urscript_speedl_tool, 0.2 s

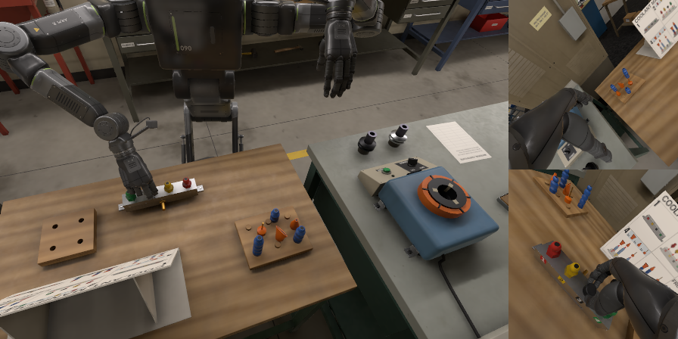R -290 741 494, 0 100 1, 57 1 -82, 19, tips 15 31 124, 24 65 125, 6 64 125, -10 41 64, -21 39 58. L 210 417 648, 0 100 0, -7 0 100, 96, tips 15 12 123, 21 -106 124, 4 -106 125, -13 -107 122, -28 -104 102. Base. Camera 1640, 4 78 62, 100 -6 0

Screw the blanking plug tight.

speedl(in_tool([0.005, -0.001, 0.000, 0.02, 0.02, 1.91]), a=5) # right
rq_move(245) # right
set_thumb([0.001, 0.006, -0.002]) # right
set_index([0.000, -0.006, -0.002]) # right
set_middle([0.000, 0.000, 0.000]) # right
set_ring([-0.002, 0.000, -0.009]) # right
set_little([-0.001, 0.002, -0.008]) # right
speedl(in_tool([0.002, 0.000, -0.001, 0.00, 0.00, 0.00]), a=5) # left
rq_move(0) # left
set_thumb([0.000, 0.000, 0.000]) # left
set_index([0.000, 0.000, 0.000]) # left
set_middle([0.000, 0.000, 0.000]) # left
set_ring([0.000, 0.000, 0.000]) # left
set_little([0.000, 0.000, 0.000]) # left
set_base([0.000, 0.000, 0.00])
